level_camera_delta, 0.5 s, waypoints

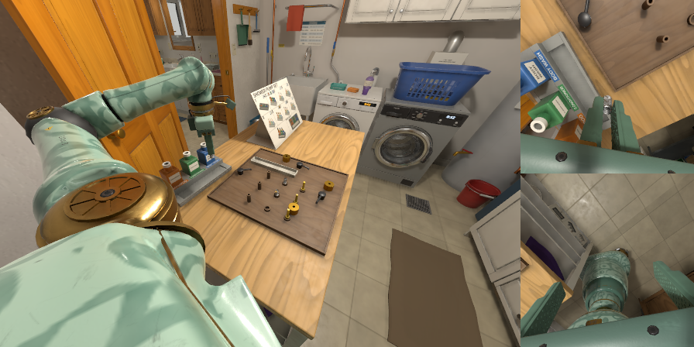R 354 227 22, 0 100 0, 57 0 -82, 110. L -163 299 494, 0 100 1, 26 1 -96, 11. Base. Head 55 39. Camera 487, 0 63 78, 100 0 0

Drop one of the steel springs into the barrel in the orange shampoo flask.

R500500500 L357490510499500501498 B500500500
